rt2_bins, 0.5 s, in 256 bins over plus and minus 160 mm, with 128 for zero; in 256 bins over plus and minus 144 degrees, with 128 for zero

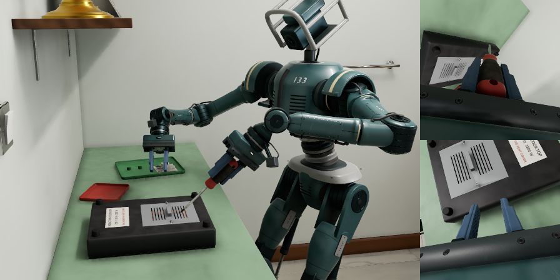R 535 -180 157, 33 58 -74, 87 -49 0, 36. L 565 264 261, 61 -36 -71, 77 7 63, 31. Base. Camera 1179 1267 659, -49 -83 -25, -86 51 -1

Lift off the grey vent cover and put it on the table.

0 128 128 128 128 128 128 172 128 128 128 128 128 128 254 140 158 133
